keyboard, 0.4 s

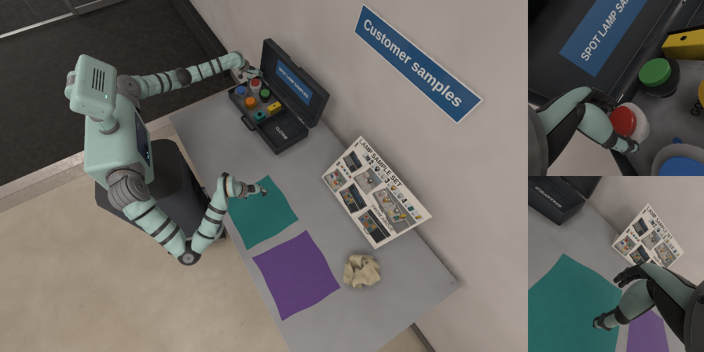R -59 1045 414, 0 100 -1, 96 0 26, 66, tips 13 0 105, 18 78 106, 3 78 105. L -70 1115 1151, 0 100 0, -94 0 -33, 67, tips 13 0 105, 18 -79 105, 3 -79 106. Base. Camera 1207, -1 90 44, 100 2 0

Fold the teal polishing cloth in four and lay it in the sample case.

L> a9 r35 s8
